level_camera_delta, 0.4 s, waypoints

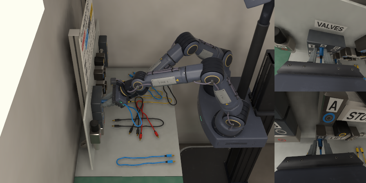R -146 1324 1243, -73 67 15, 0 -22 98, 23. L -148 1161 1096, -73 67 8, -2 -13 99, 22. Base. Camera 1466, 0 71 71, 100 0 0

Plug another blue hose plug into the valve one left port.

R500500500501500500505 L497501503501501501501 B500500500
